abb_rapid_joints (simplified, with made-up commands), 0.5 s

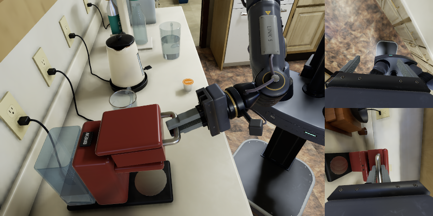R joints -23 36 0 91 -108 64 26, 656 -188 253, 81 -54 -24, 17 -17 97, 14. L joints -10 -2 18 82 -18 110 24, 318 202 363, 0 0 -100, 0 -100 0, 110. Torso joints 529. Camera 885 17 612, -50 -51 -70, -67 74 -7
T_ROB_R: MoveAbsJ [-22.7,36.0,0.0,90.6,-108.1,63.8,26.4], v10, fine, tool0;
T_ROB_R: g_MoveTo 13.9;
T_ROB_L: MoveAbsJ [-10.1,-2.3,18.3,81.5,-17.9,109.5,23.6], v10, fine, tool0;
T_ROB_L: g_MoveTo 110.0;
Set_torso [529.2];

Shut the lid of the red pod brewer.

T_ROB_R: MoveAbsJ [-22.2,37.0,-0.2,91.2,-108.9,63.3,28.5], v30, fine, tool0;
T_ROB_R: g_MoveTo 7.8;
